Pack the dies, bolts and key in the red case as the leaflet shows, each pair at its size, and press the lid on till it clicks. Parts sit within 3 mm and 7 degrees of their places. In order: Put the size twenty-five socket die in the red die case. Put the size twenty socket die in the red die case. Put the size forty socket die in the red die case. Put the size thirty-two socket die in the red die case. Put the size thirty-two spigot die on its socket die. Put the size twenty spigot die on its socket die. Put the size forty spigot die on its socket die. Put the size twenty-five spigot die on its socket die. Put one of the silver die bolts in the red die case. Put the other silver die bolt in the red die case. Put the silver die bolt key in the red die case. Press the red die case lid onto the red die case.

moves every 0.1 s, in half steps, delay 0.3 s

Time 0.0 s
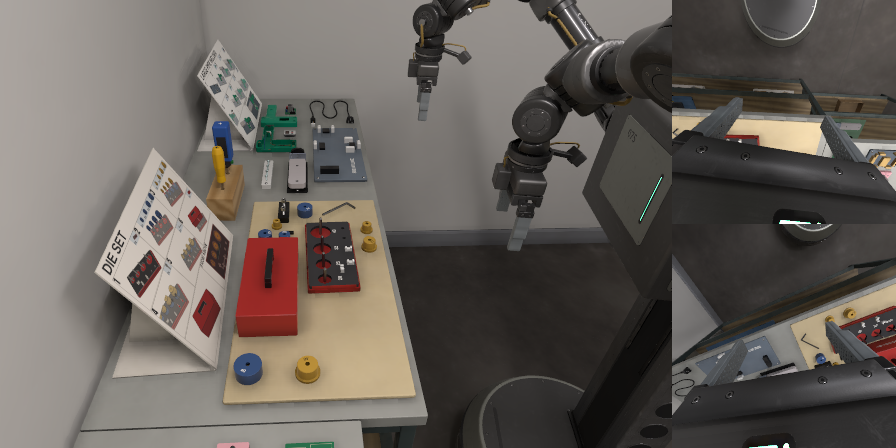C537 R560617531500600500488500401110e619539552 L584626418500600500488500401110e592530359

hold
R500496500 L500496500
R500486500e500486500 L500486500e500486500
R500472500e500472500 L500472500e500472500
R501460499e500460500 L501460499e500460500
R501450499e501454499 L501450499e504454498
R500444500e503450497 L501444499e506450497
R500444500e503450497 L500446500e504450498
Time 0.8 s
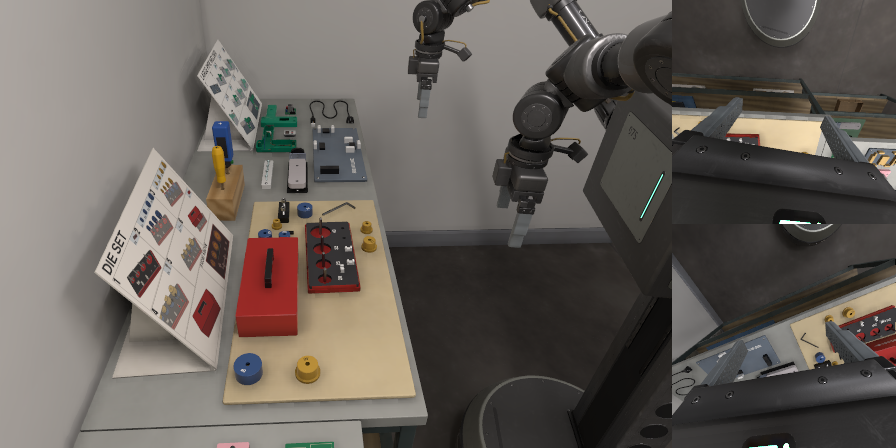C537 R560613531500600500488500401110e619535552 L584622418500600500488500401110e592526359

R500450500e501452499 L500450500e500454500
R500456500e499456501 L500456500e499456501
R500458500e499456501 L500458500e499456501
R500456500e500456500 L500458500e499456501
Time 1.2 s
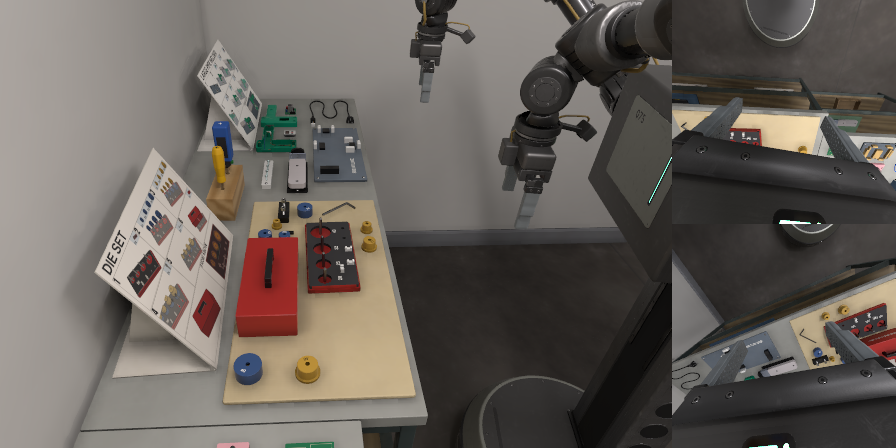C537 R560602531500600500488500401110e619525552 L584612418500600500488500401110e593516359

R500454500e500454500 L500454500e500454500
R500456500e500454500 L500454500e499454501
R501454499e501454501 L500454500e500452500
R503454500e501454501 L500456500e499454501
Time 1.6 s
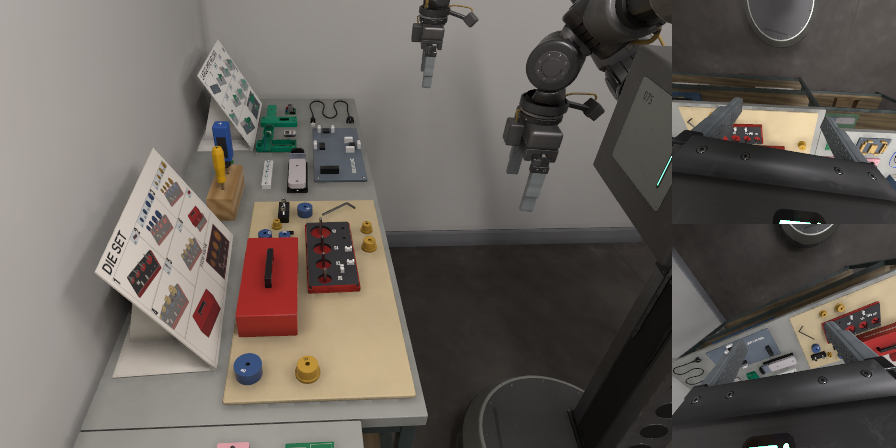C537 R560594531500600500488500401110e619516552 L584603418500600500488500401110e593507359

R501452501e500454500 L500454500e500454500
R500454500e500454500 L501454501e500454500
R500460500e499458501 L501458501e497456500
R500472500e496464504 L501470499e492464503
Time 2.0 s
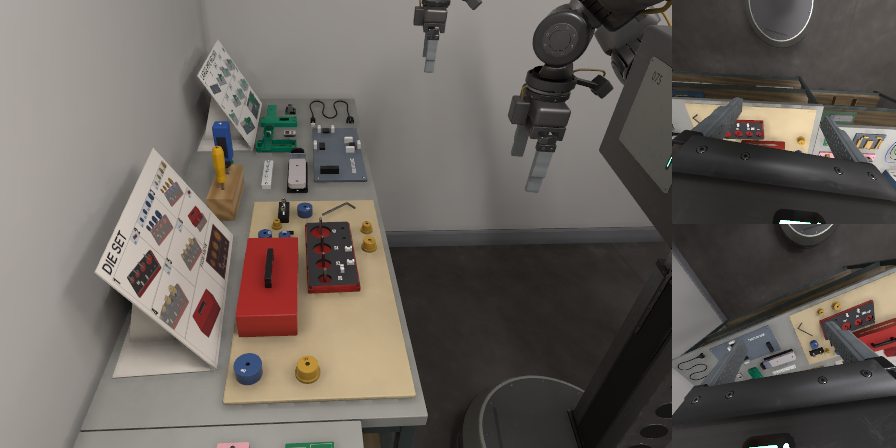C537 R560585531500600500488500401110e619507552 L584594418500600500488500401110e593498359

R500486500 Le493480502
hold
hold
hold
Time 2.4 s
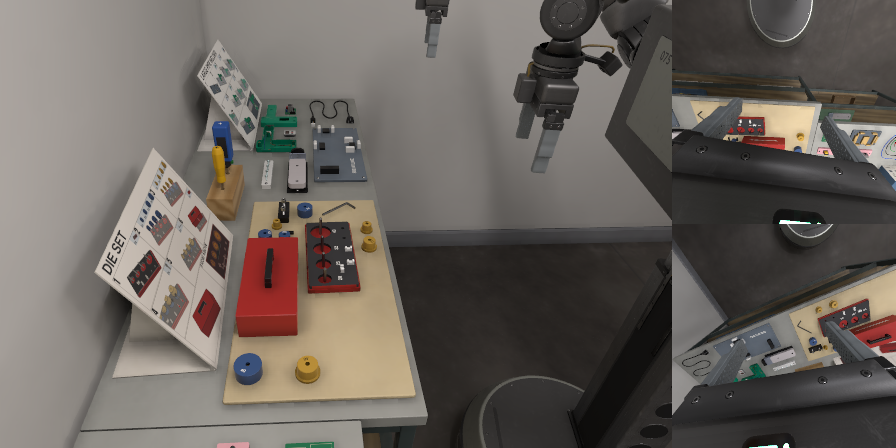C537 R560578531500600500488500401110e619500552 L584587418500600500488500401110e591491359

hold
hold
B502500503
B510500513
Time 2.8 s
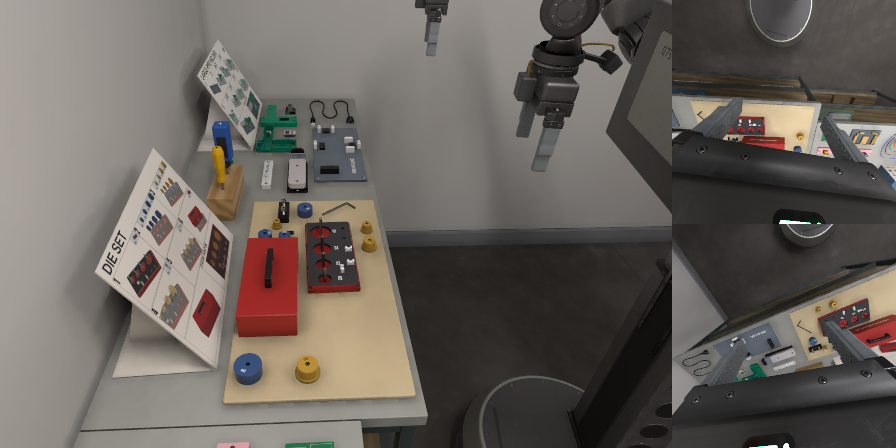C537 R560578531500600500488500401110e619500552 L584587418500600500488500401110e592491359

B522501529
R490502496 B534501544
R483504492 B544502556
B551503565
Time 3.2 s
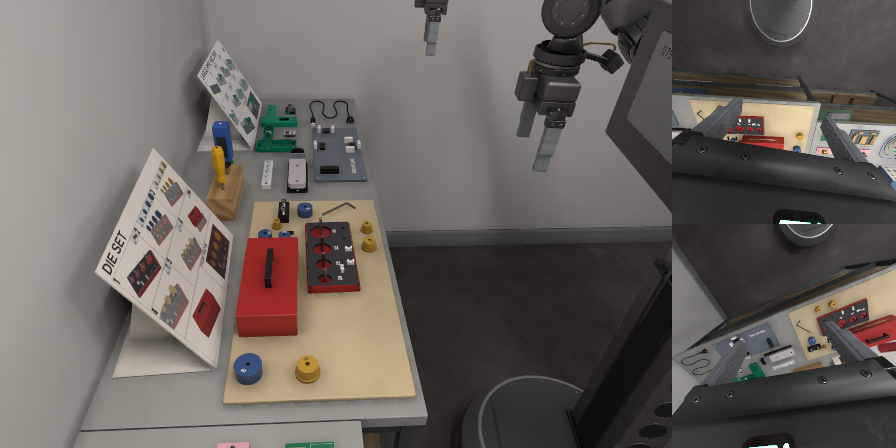C537 R556577528500600500491500400110e610500550 L583586416499600500491500400110e590491356

L494502495 B556504572
R500498494 B556504572
B553503567
B548503560
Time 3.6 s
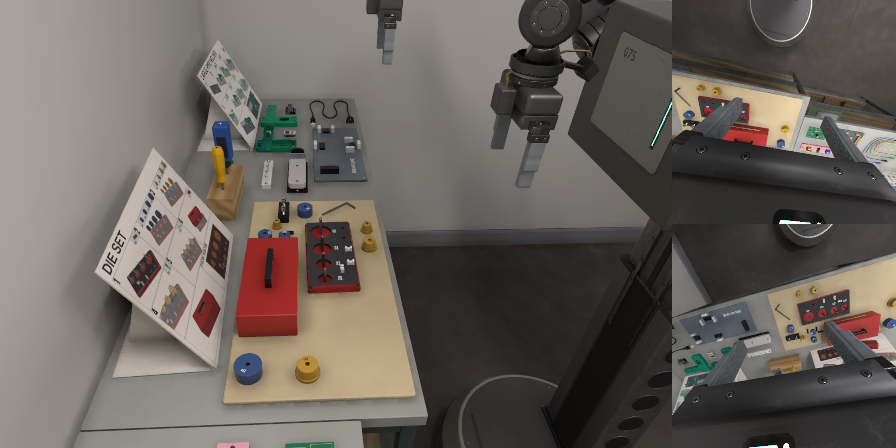C537 R520578506500600500508500400110e568500535 L566587400500600500508500400110e586491341

B539502550
R506498505 B528501537
B517501520
hold
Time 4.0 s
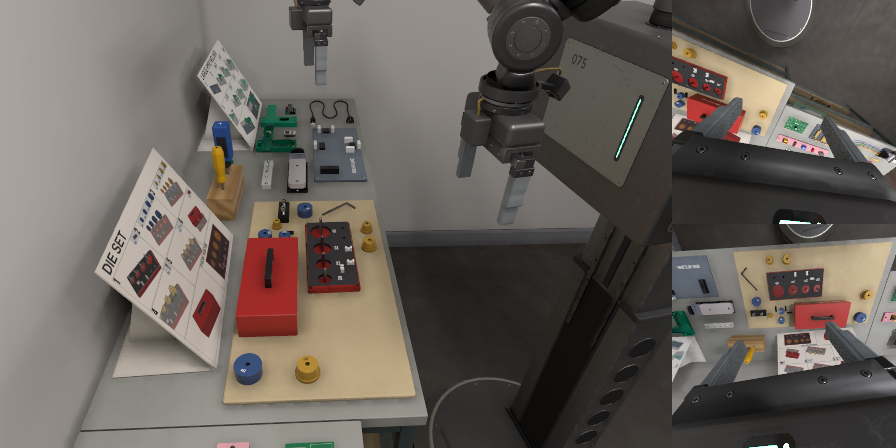C537 R487578473500600500527500404110e531500514 L553587378500600500527500404110e584491326

R512496511 L509494508
hold
hold
R496500496
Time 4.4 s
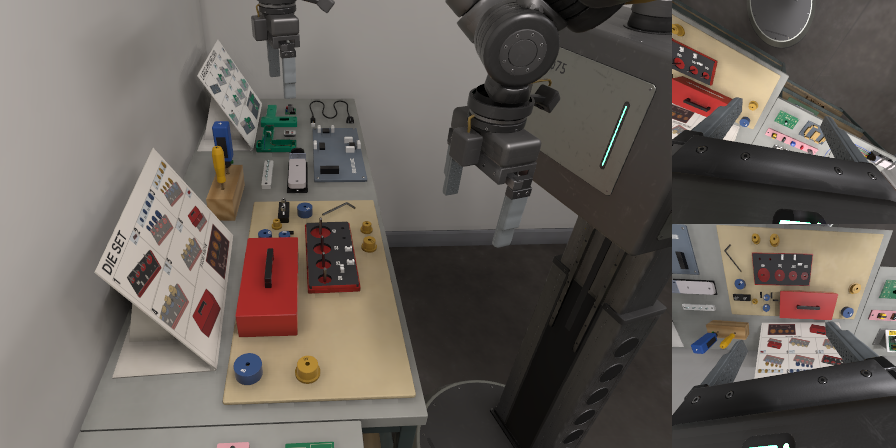C537 R480578464500600500532500405110e524500509 L550587372500600500532500405110e583491323

hold
L499502499
hold
hold
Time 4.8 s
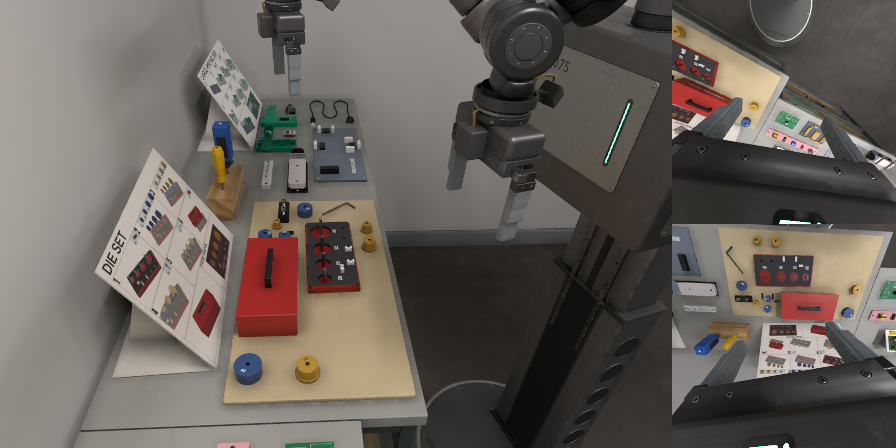C537 R480578465500600500532500405110e524500510 L551587373500600500532500405110e583491323

hold
hold
R488504508500500500460 L502500489
R478510518500500500460 L505500480
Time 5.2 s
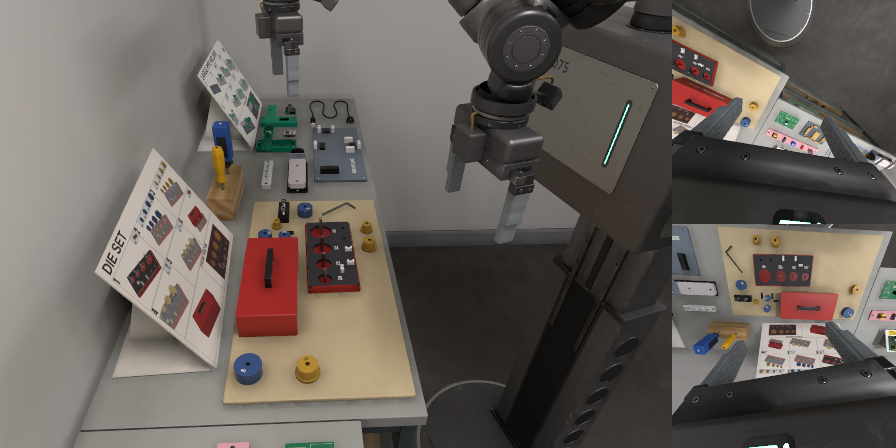C537 R481577465500600500532500405110e524500510 L551587373500600500532500405110e583491324

R469524531500500500460 L509500476
R465542538500498500500 L509500476
R461566543 L509500476
R460588540500498500500 L508500477
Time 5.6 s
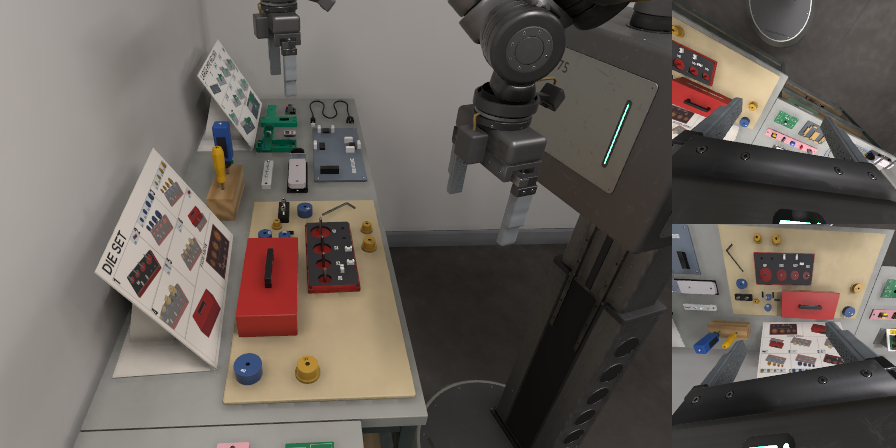C537 R478579467500600500532500405110e523502510 L552587371500600500532500405110e585491321

R463602534500498500460 L508500477
R467606530500498500470 L506500476
R474608525500498503500e464580524 L507500474
R480608522500498503500e466586525 L510500474
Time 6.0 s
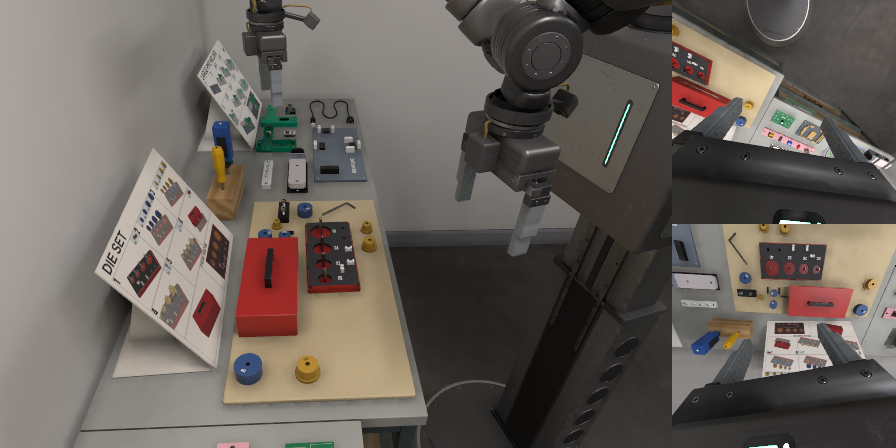C537 R471592475501600500534500406074e517512514 L553587366500600500532500405110e588492317

R484610518e467590521 L510498477
R484608518500498500500e472584515 L509498478
R486612515500498500500e475586509 L509500476
R488612513e479586508 L507502474
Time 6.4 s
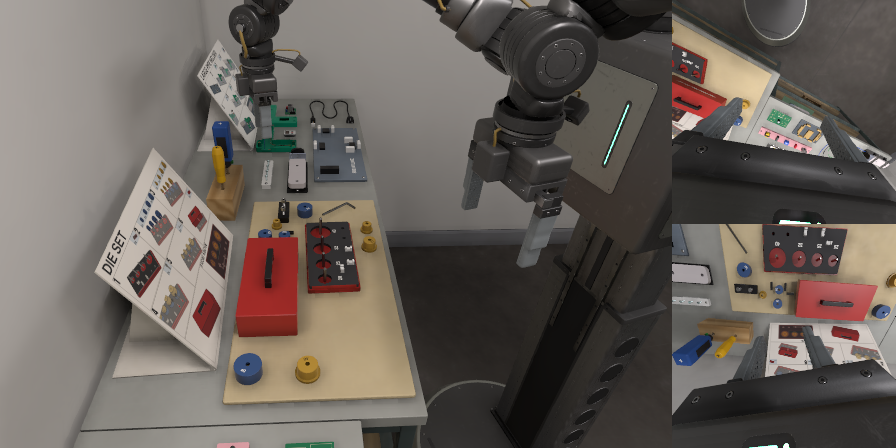C537 R465614479500600500535500406051e510528517 L555587361500600500532500405110e591493313

R489612509499498501500 L507500474
R490612507499498501500e484582499 L509500476
R493612507e487582496 L510500477
R495610506500498500500e487574491 L509500476
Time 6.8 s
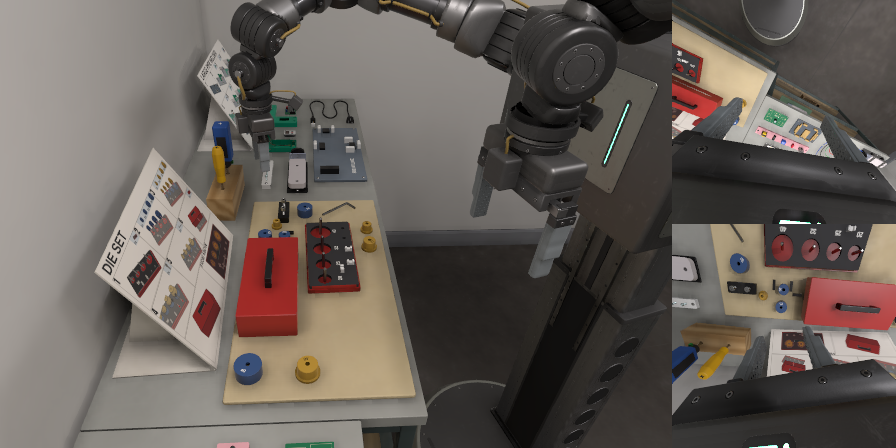C537 R463636482501600500536500407051e505544518 L556587357500600500532500405110e594494309

R496610504501496501500 L509498476
R496604502 L509500476
R500586500499498501500 L509500476
R500568500 L509500476
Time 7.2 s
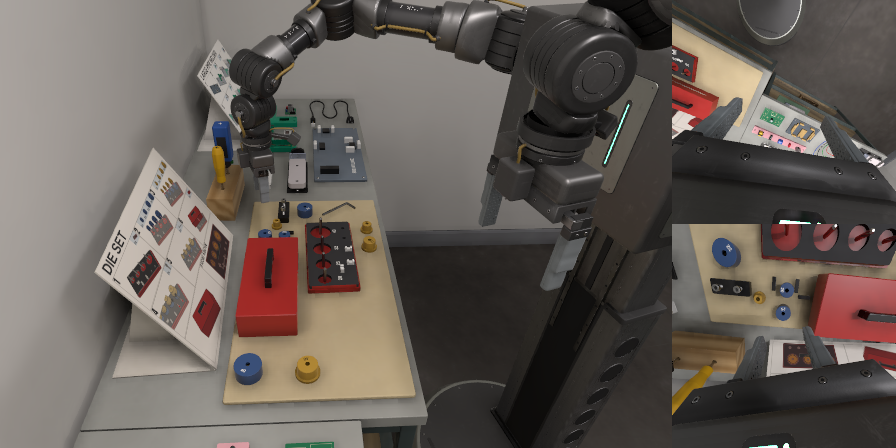C537 R461658484501600500537500407051e503560516 L558587352500600500532500405110e597495305

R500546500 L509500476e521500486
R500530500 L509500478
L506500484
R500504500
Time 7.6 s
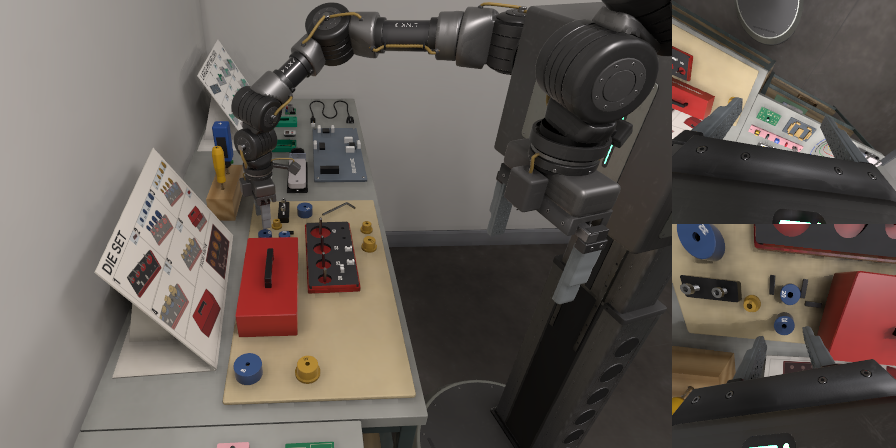C537 R461674484501600500539500408051e502569513 L560587347500600500532500405110e601496302

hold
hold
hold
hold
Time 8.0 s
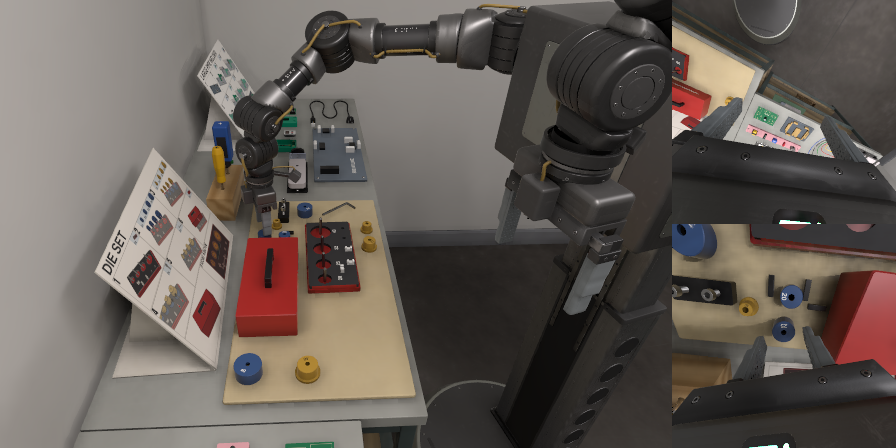C537 R461677484500600500539500408051e502571512 L561587344500600500532500405110e602496301

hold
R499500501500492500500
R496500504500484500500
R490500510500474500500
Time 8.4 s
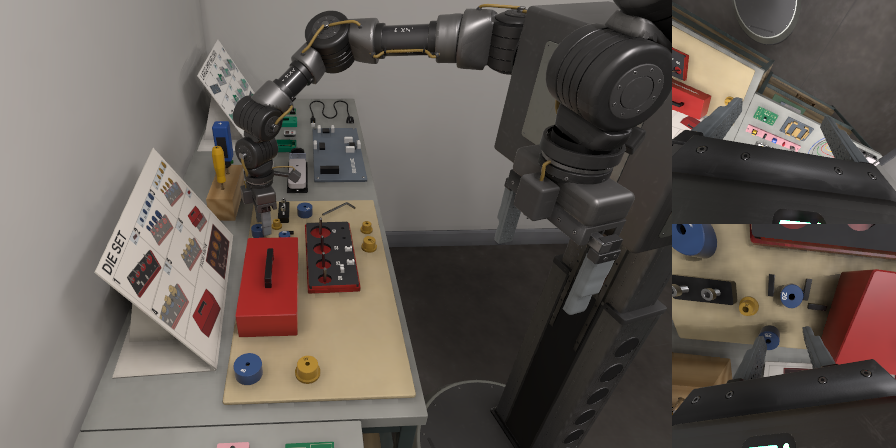C537 R461677484500600500539500408051e502571512 L561587345500600500532500405110e602496301

R488498513501466501500
R487498518501456501500e499506501
R487500518500452500500e504508504
R487500518500456500500e503508503
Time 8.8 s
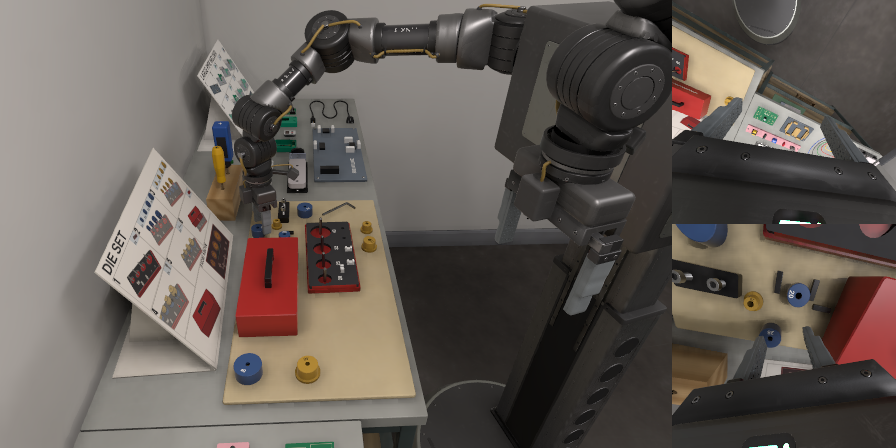C537 R459677485500600500553500415051e502570512 L561587345500600500532500405110e602496301

R488500513500464500500
R492500509500474500500
R495500506500484500500
hold
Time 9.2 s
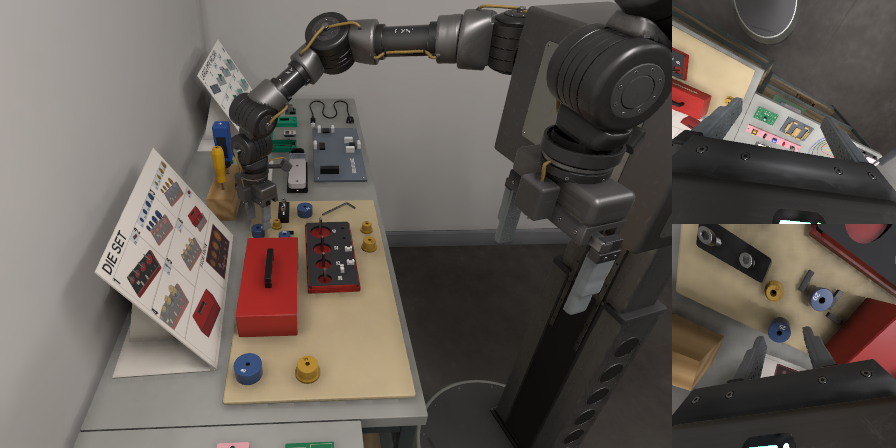C537 R457677489500600500575500434051e502571512 L561587345500600500532500405110e602496301

hold
hold
hold
hold
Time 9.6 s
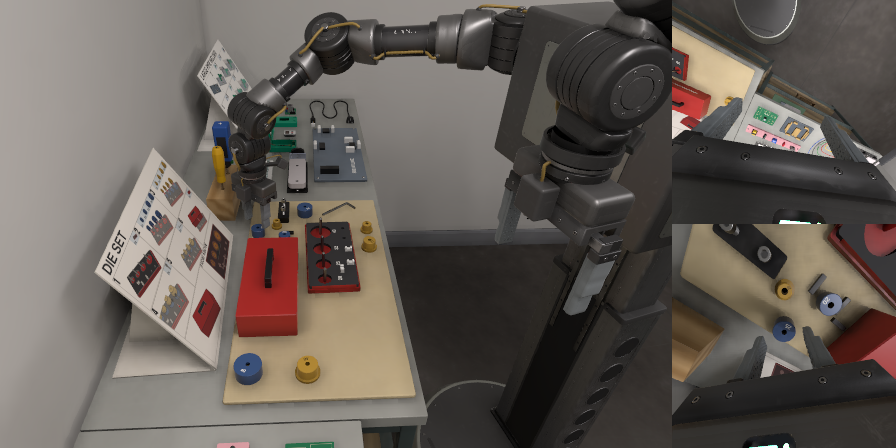C537 R456677489500600500580500439051e502571511 L561587345500600500532500405110e602496301

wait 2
R500512500
R500526500
R501536499500498500500
R500534500
R500524500
R501514501
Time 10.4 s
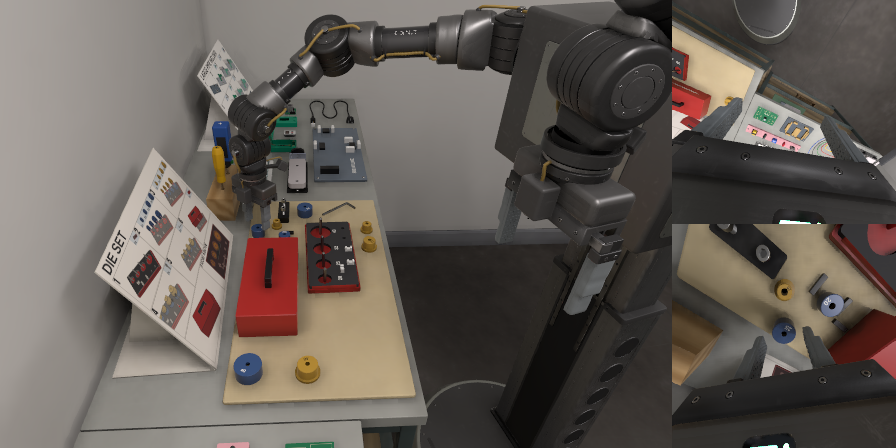C537 R456680489500600500580500439051e502574510 L561587345500600500532500405110e602496301

hold
R500502500
R500500500500500500460
R500500500500500500460
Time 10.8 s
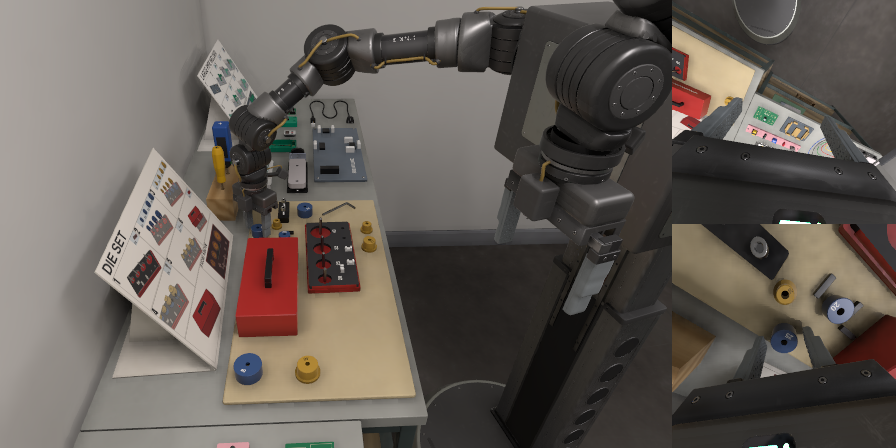C537 R456684489500600500580500440051e502577509 L561587345500600500532500405110e602496301

R500500500500500500460
R500500500500500500460
R500500500500500500490
R500500500500500500490
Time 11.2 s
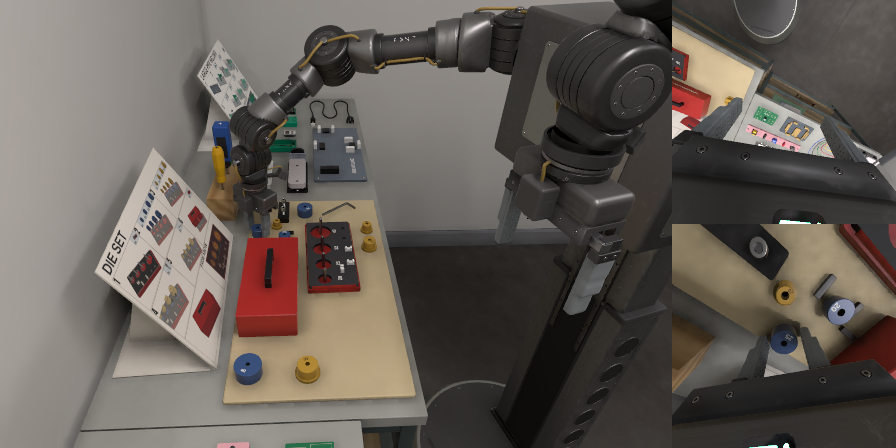C537 R456685489500600500580500440034e502577509 L561587345500600500532500405110e602496301

R500496500500500500490
R501484499
R503468497
R515450490500496500500
R529440478500492500500
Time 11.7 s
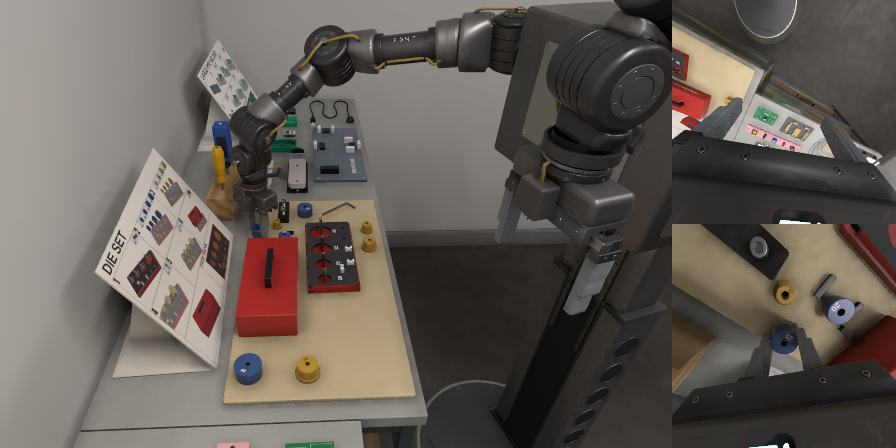C537 R456684489500600500580500440034e502576509 L561587345500600500532500405110e602496301

R552434461500488500500
R570438445500486500500
R582450435501486499500
R588464431501486499500
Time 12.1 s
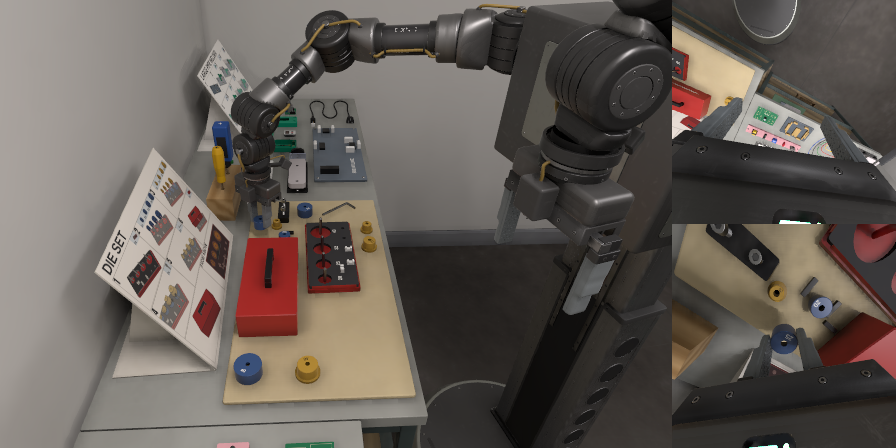C537 R461673485499600500583500444034e503568515 L561587345500600500532500405110e602496301

R593478426500486497500
R592488427499486499500e491492481
R591496429499486499500e486496468
R588502434499488499500
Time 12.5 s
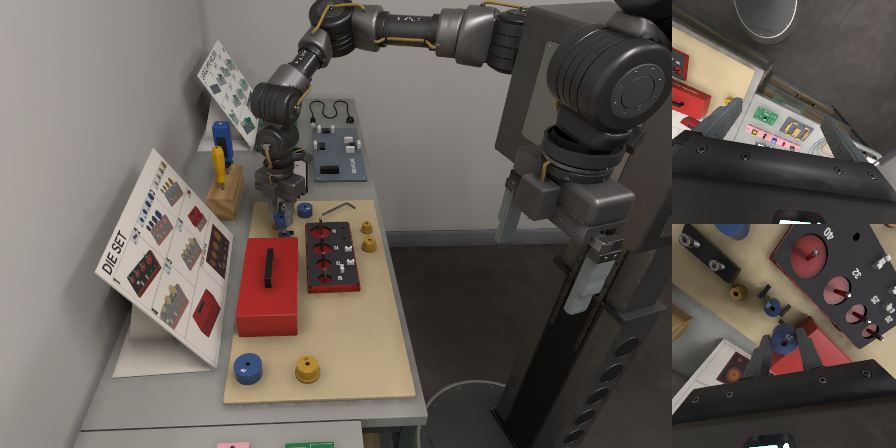C537 R478665472499600501588501452034e503563517 L561587345500600500532500405110e602496301

R574510443500490497500
R556518457501492499500
R532522475500494500500
R517520488
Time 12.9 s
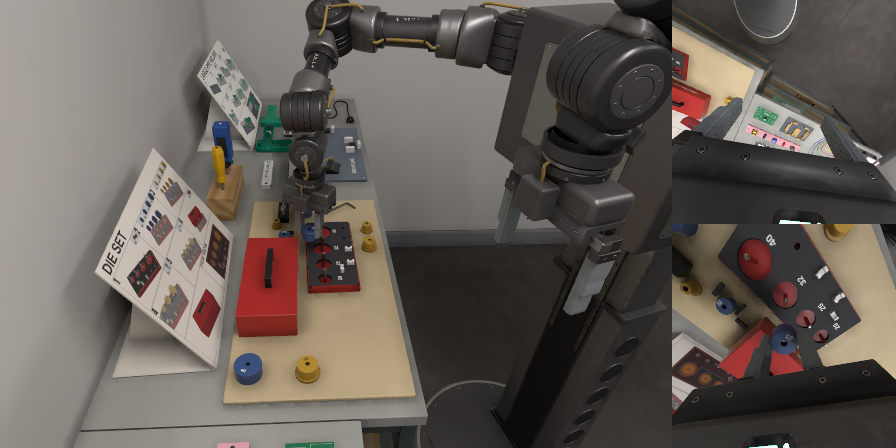C537 R495665459500600500591500459034e501563511 L561587345500600500532500405110e603496301

R506514497499498499500
hold
hold
hold
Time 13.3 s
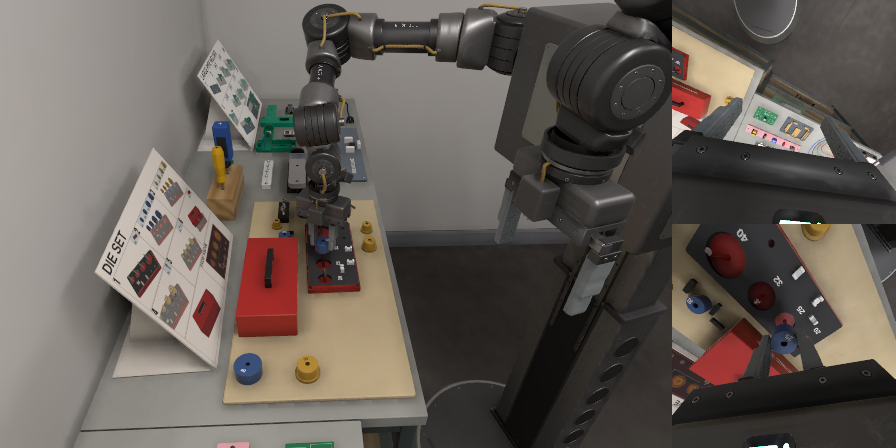C537 R499669456500600500593500462034e500567507 L561587345500600500532500405110e603496301

hold
hold
hold
R501502501
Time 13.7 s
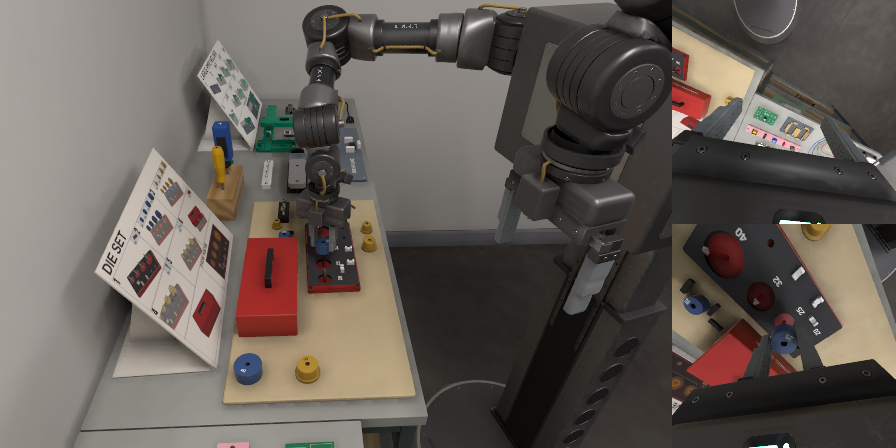C537 R499669456500600500593500462034e500567507 L561587345500600500532500405110e603496301

R503506500
R501512499
R501520499
R500532500
R500542500
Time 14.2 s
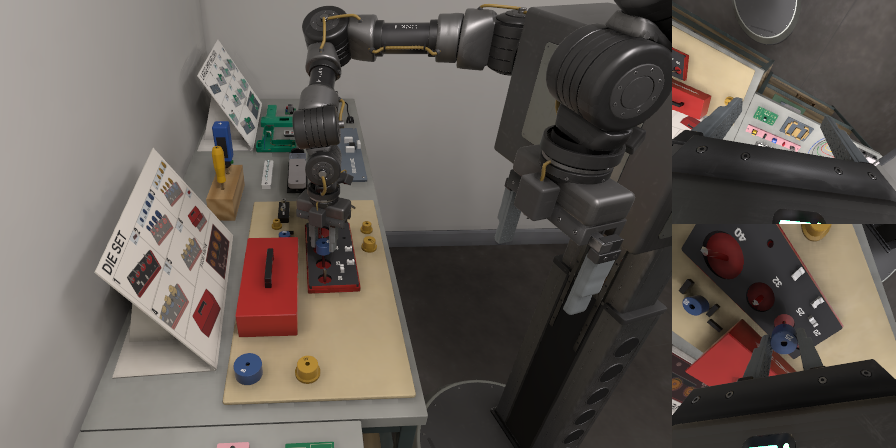C537 R499670456500600500593500462034e500568507 L561587345500600500532500405110e603496301

R500544500
R500540500
R500528500e500512489
R500516500e500506492
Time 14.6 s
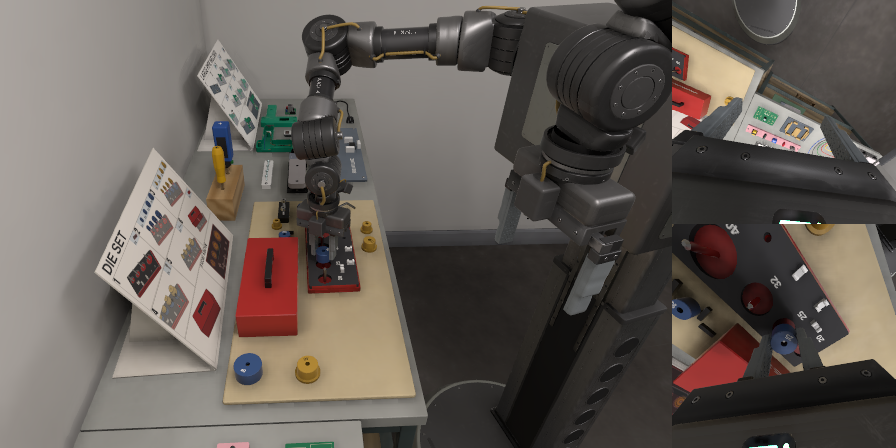C537 R499678456500600500593500462034e500573506 L561587345500600500532500405110e603496301

R501506499
hold
hold
hold
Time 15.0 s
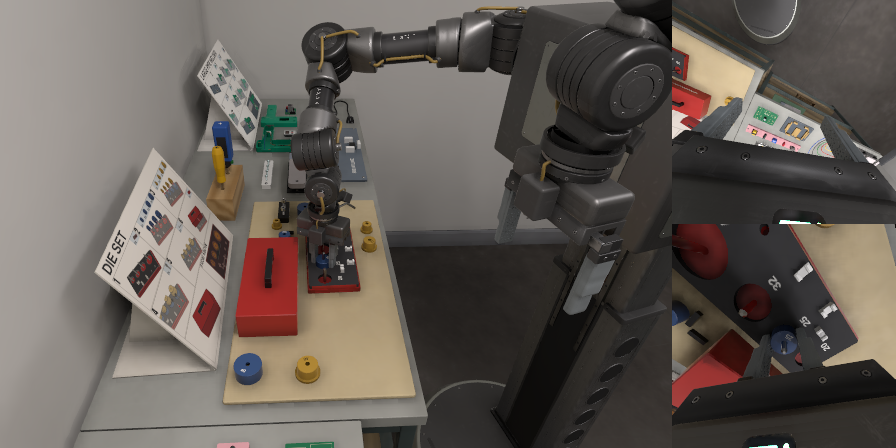C537 R499682456500600500593500462034e501575504 L561587345500600500532500405110e602496301

R500502500500500500510
R500502500500500500509
hold
hold
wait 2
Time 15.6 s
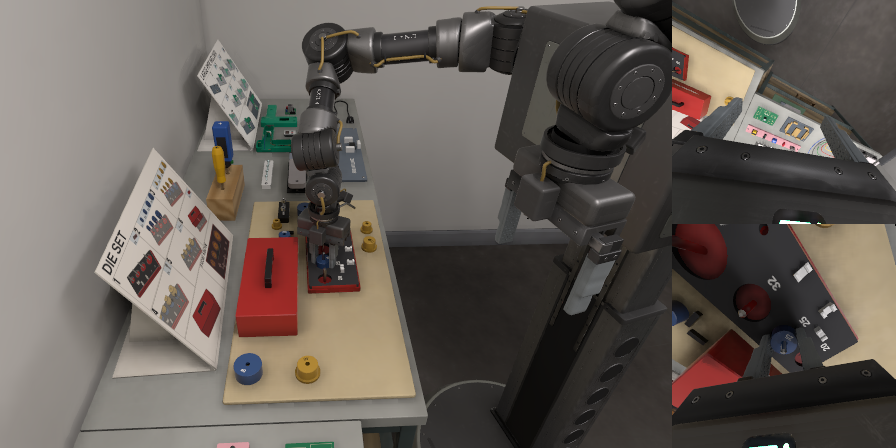C537 R499682456500600500593500462043e501575504 L561587345500600500532500405110e602496301

R501492501
R501480501
R497466503500494500500
R493456507500486500500
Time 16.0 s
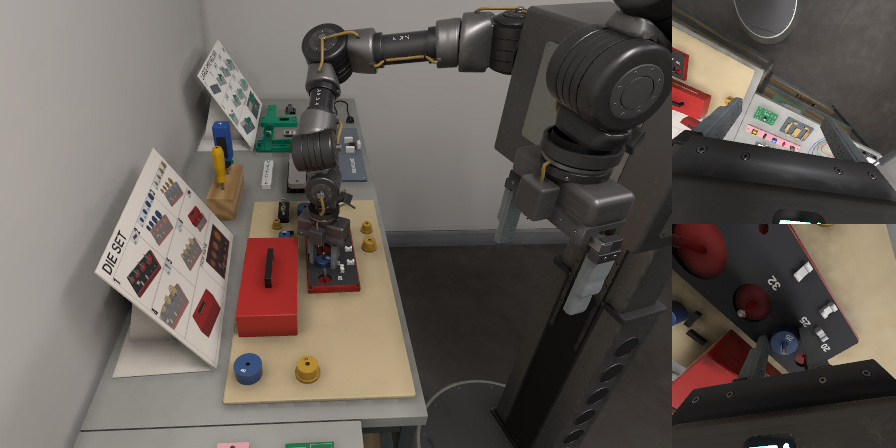C537 R499682456500600500593500462043e501575505 L561587345500600500532500405110e602496301

R482450516500478500500
R471452531500470500500
R461460543500464500500
R455470551500464500500
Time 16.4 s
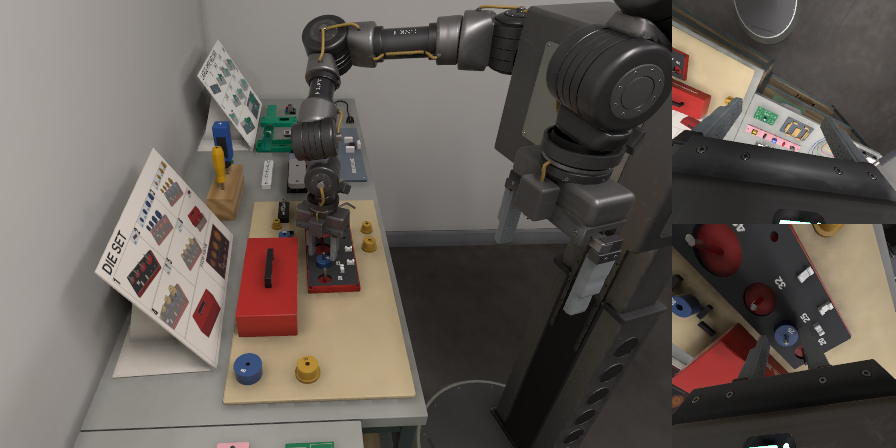C537 R498674457500600500595500470043e501570507 L561587345500600500532500405110e602496301

R450482554500464500503e508470532
R448492556500464500500e508478529
R447500554501462501500e510496528 Le501500499
R448508556501462501500e513514531
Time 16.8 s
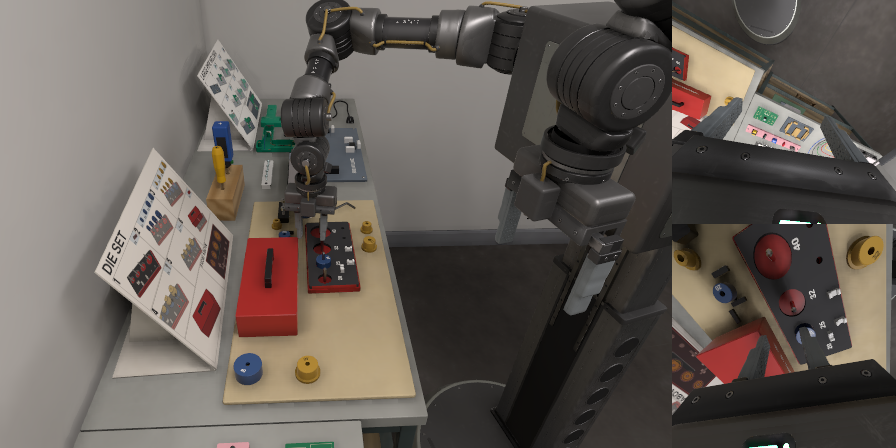C537 R490668466500600500600500494043e502563515 L561587345500600500532500405110e602496301

R451518553500464500500
R457528550500466500500
R463534540500470500500
R476534526501474501500
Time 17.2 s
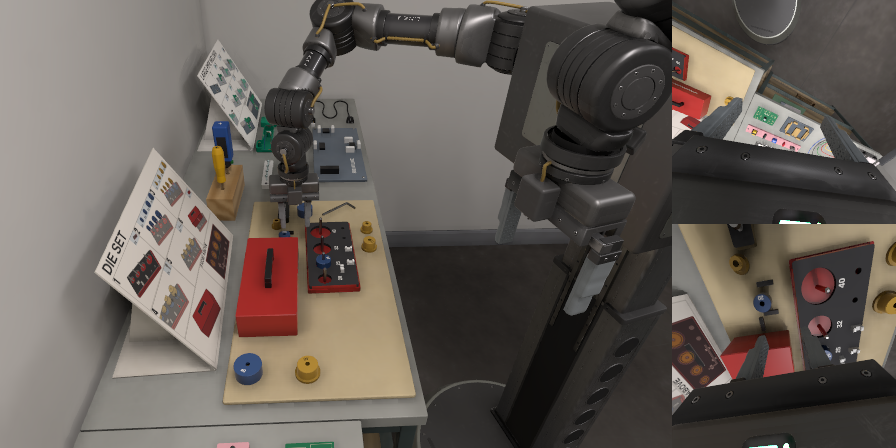C537 R479669477500600500598500519046e504564520 L561587345500600500532500405110e602496301

R485530513501480501500
R495522506501488501500
R497512503499494501500
hold
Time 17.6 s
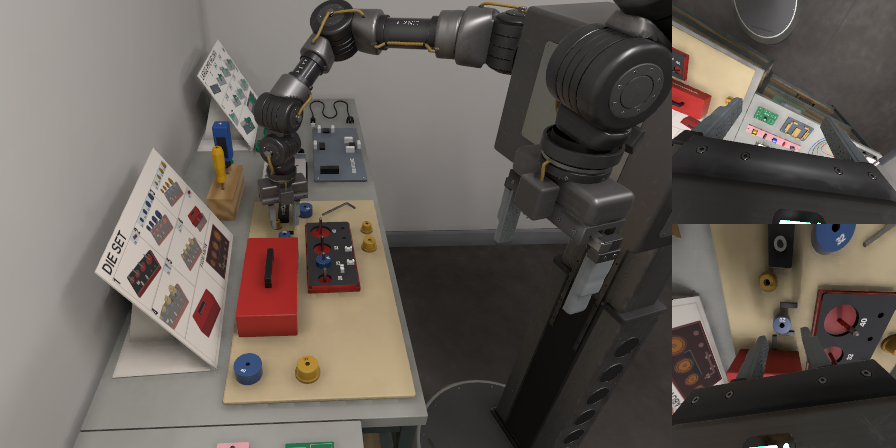C537 R474675483500600500593500536046e504567520 L561587345500600500532500405110e602496301

hold
hold
R501500499
hold
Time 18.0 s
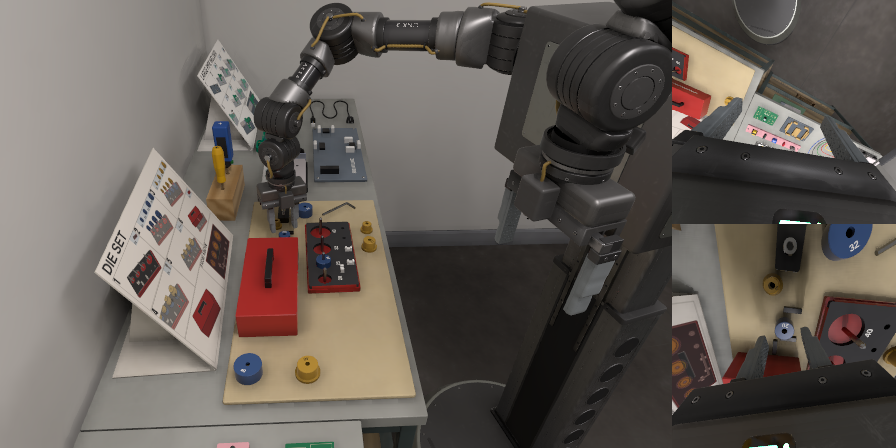C537 R473677483500600500592500539046e504568520 L561587345500600500532500405110e602496301

hold
hold
hold
R500512500
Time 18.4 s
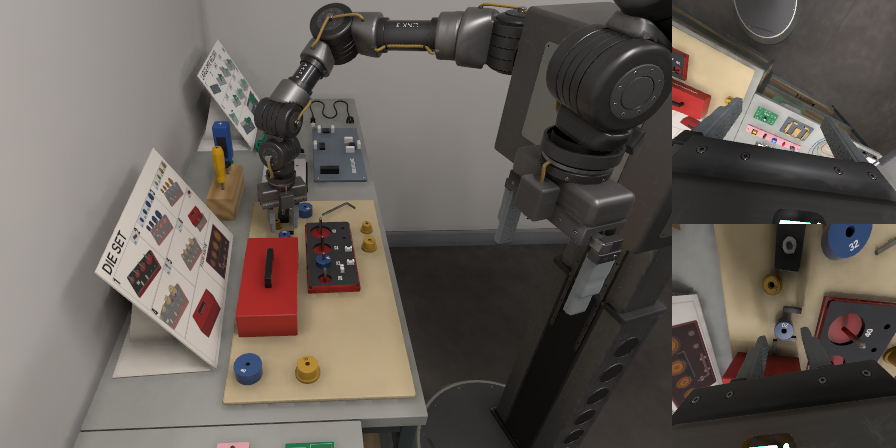C537 R474677483500600500592500539046e504568520 L561587345500600500532500405110e602496301

R500524500
R500534500
R500532500
R500524500
R500512500
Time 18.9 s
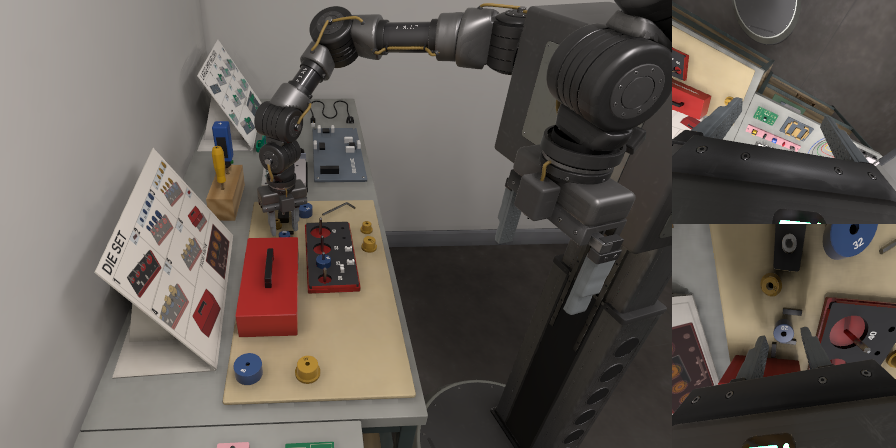C537 R474681483500600500592500539046e504571519 L561587345500600500532500405110e602496301

R500504500
hold
R501500499500500500460
R500500500500500500460
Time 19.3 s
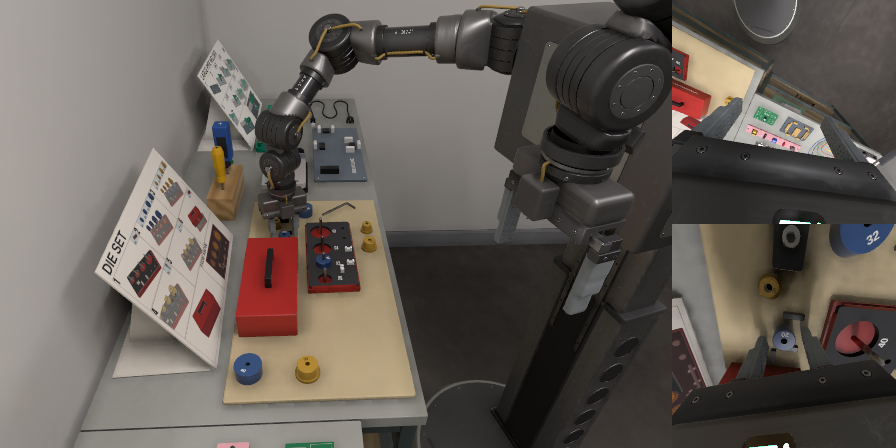C537 R474684483500600500592500539046e504573518 L561587345500600500532500405110e602496301

R500500500500500500460
R500500500500500500462
hold
hold
R500498500
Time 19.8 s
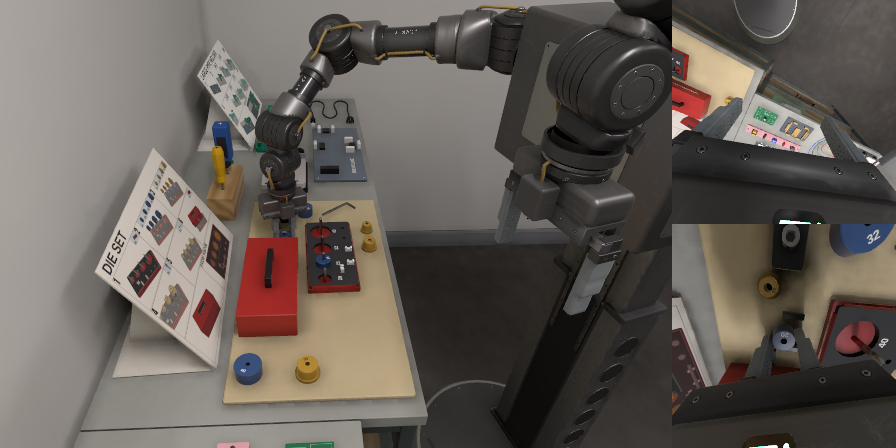C537 R474684483500600500592500539029e504573518 L561587345500600500532500405110e602496301

R500486500500498500500
R501470499500496500500
R507450493500490500500
R513436482501484499500
R524426462500478500500e494446497
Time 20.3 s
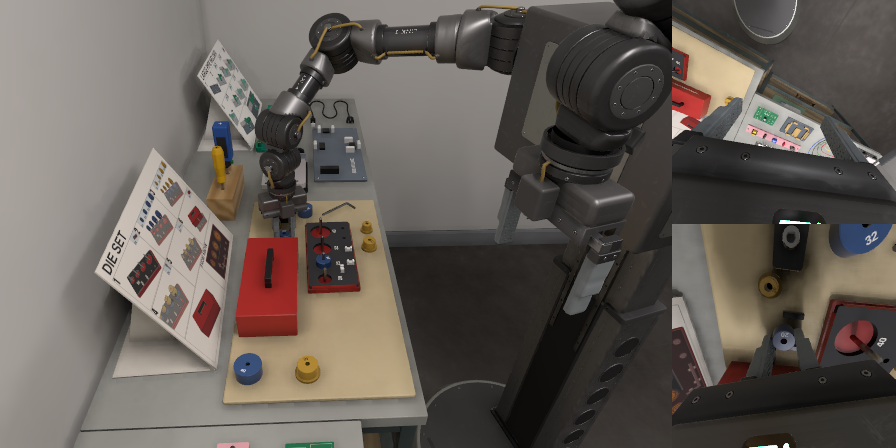C537 R474682483500600500592500540029e504572518 L561587345500600500532500405110e602496301

R537426442500474500500e494456492
R549446426501472499500e493478478
R558468414501472499500
R560488409501472499500
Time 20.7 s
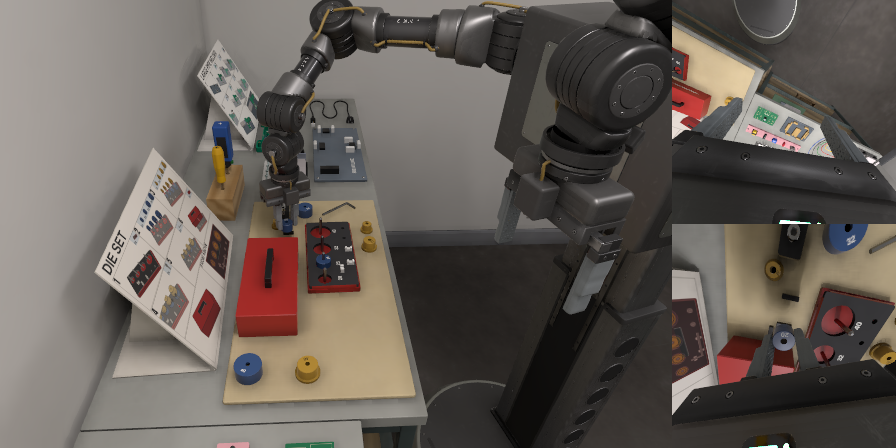C537 R478669477499600500585501552029e504563519 L561587345500600500532500405110e602496301

R562496407500472500500
R560504409499474499500
R558510414499474499500
R548518427499478499500e487512431
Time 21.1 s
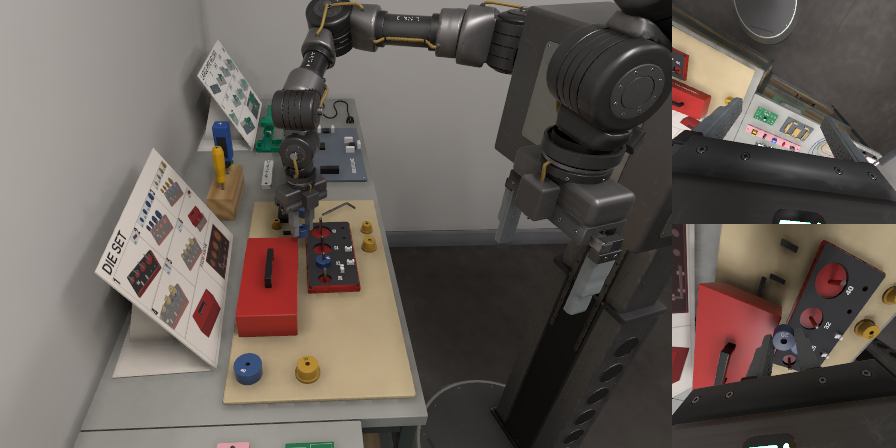C537 R489664459500600500574500567029e501562509 L561587345500600500532500405110e602496301

R535520445500482500500
R521522468500488500500
R511518485
R504512496
